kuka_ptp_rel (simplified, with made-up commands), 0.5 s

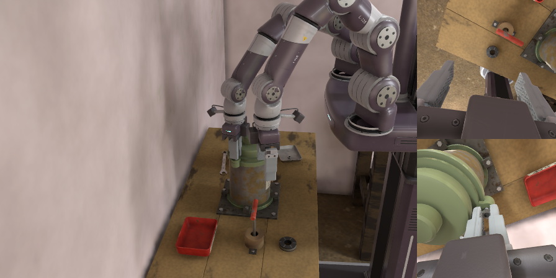R joints -36 45 24 70 0 41 -124, 445 93 972, 0 -1 -100, 33 94 -1, 12. L joints 25 8 27 113 0 32 -13, 346 320 1073, -1 0 -100, 21 -98 0, 94. Torso joints 819. Base. Camera 355 1351 1728, 12 -87 -48, -99 -11 -5

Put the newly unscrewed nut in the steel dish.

R: PTP_REL {A1 0.09, A2 -0.06, A3 -0.09, A4 -0.07, A5 0.01, A6 0.05, A7 -23.42}
R: GRIP(0.3)
L: PTP_REL {A1 -0.07, A2 0.15, A3 -0.02, A4 -0.15, A5 -0.03, A6 0.06, A7 0.09}
